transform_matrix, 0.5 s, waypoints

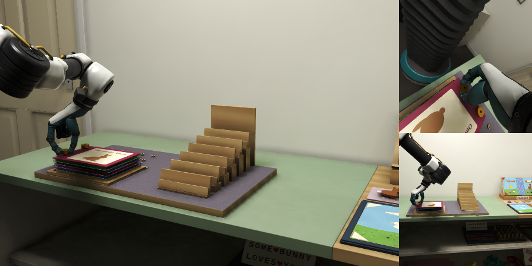R 294 -358 80, 0 0 -100, -13 99 0, 18, tips 15 31 124, 24 63 125, 7 64 125, -10 40 65, -21 39 59. Base. Camera -793 -989 400, 95 21 -23, 21 -98 -1
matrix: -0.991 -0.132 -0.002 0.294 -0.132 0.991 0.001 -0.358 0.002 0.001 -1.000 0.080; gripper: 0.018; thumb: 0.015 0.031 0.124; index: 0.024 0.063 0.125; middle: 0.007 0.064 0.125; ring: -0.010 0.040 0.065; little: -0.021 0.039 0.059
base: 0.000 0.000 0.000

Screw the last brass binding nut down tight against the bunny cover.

matrix: -0.932 0.362 0.002 0.292 0.362 0.932 -0.003 -0.359 -0.003 -0.002 -1.000 0.080; gripper: 0.001; thumb: 0.017 0.049 0.118; index: 0.022 0.054 0.122; middle: 0.005 0.054 0.121; ring: -0.010 0.040 0.060; little: -0.020 0.040 0.055
